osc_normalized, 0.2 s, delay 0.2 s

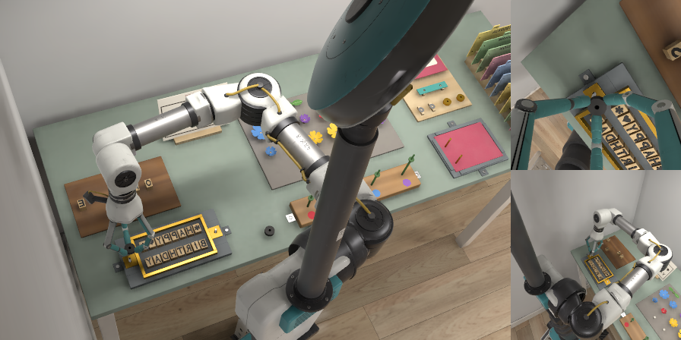R 402 163 67, -19 9 -98, 17 -98 -13, 20, tips 0 -15 198, 15 9 199, -14 10 199. Base. Camera -190 447 1572, 34 -39 -86, -61 -79 11

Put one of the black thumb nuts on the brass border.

[0.000, 0.002, -0.004, 0.000, 0.000, 0.000, 0.94, 0.000, 0.000, 0.000, 0.000, 0.000, 0.000, 0.000, 0.000, 0.000, 0.000, 0.000, 0.000]
